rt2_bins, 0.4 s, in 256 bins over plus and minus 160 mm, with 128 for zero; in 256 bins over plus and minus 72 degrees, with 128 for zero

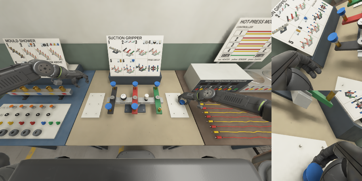R 483 -357 37, 0 0 -100, 71 71 0, 27, tips 13 17 105, 21 57 106, 6 57 106, -8 34 56, -18 32 50. L 507 330 222, 0 0 -100, -77 64 0, 40, tips 13 -13 105, 20 -66 106, 5 -66 106, -8 -33 56, -18 -33 50. Base. Head 0 52. Camera 129 0 642, 61 0 -79, 0 -100 0

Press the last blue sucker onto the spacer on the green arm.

0 128 128 128 128 128 128 225 129 138 126 128 123 127 127 128 127 128 128 125 129 128 126 128 128 128 128 128 128 127 128 128 128 128 128 128 128 128 128 128 128 128 128 128 128 128 128 128 128 128
